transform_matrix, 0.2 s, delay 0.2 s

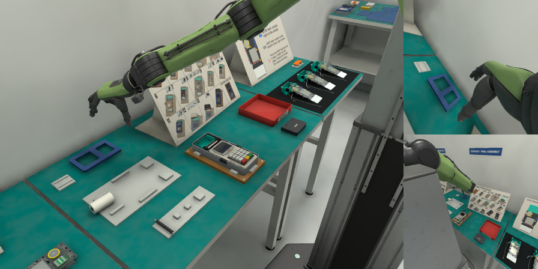R 410 -648 957, -1 -26 -97, 51 -83 22, 94, tips 14 -8 124, 24 102 125, 7 101 125, -10 40 66. Base. Camera 791 93 1443, -59 -57 -57, -70 71 0
matrix: 0.857 0.515 -0.006 0.410 0.496 -0.829 -0.259 -0.648 -0.138 0.219 -0.966 0.957; gripper: 0.094; thumb: 0.014 -0.008 0.124; index: 0.024 0.102 0.125; middle: 0.007 0.101 0.125; ring: -0.010 0.040 0.066
base: 0.000 0.000 0.000

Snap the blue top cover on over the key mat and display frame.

matrix: 0.961 0.276 -0.015 0.441 0.270 -0.948 -0.167 -0.678 -0.060 0.156 -0.986 0.964; gripper: 0.095; thumb: 0.015 -0.009 0.124; middle: 0.007 0.103 0.126
